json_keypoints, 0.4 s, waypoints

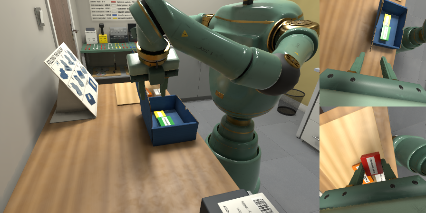R 377 -326 879, 0 0 -100, -98 19 0, 44. L 577 241 1046, -13 -40 -91, -99 13 8, 44. Base. Camera 734 695 1258, -32 -82 -47, -93 36 1
{"right": {"points": [377.0, -325.3, 998.5, 408.4, -331.6, 878.5, 345.5, -319.7, 878.5]}, "left": {"points": [592.0, 289.5, 1154.4, 544.9, 245.1, 1048.4, 608.2, 236.8, 1043.1]}, "base": [0.0, 0.0, 0.000]}

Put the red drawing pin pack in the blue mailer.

{"right": {"points": [428.9, -171.5, 1032.5, 455.4, -176.6, 912.5, 402.6, -168.7, 912.4]}, "left": {"points": [593.3, 290.0, 1153.4, 546.1, 245.6, 1047.4, 609.4, 237.3, 1042.1]}, "base": [0.0, -0.1, 0.000]}
